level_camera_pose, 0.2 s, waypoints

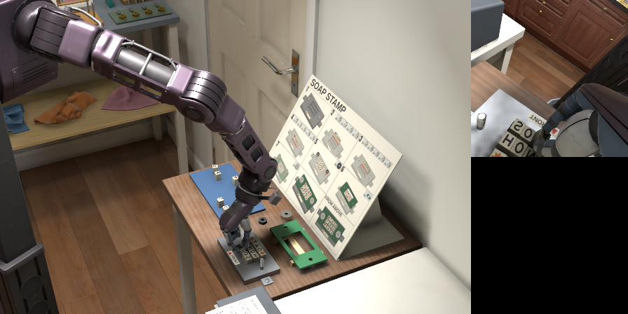R -15 1101 1210, 20 98 -10, -90 14 -40, 3, tips 13 29 105, 13 50 105, 5 38 52, -8 35 47, -18 35 43. Base. Camera 1140, -1 57 82, 100 3 0
R496775552520598490410514460003t500500500i500500500m500500500r500500500l500500500 B500500500

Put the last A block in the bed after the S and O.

R496775553517598488409511460000t502512496i502488496r500499500l501499500
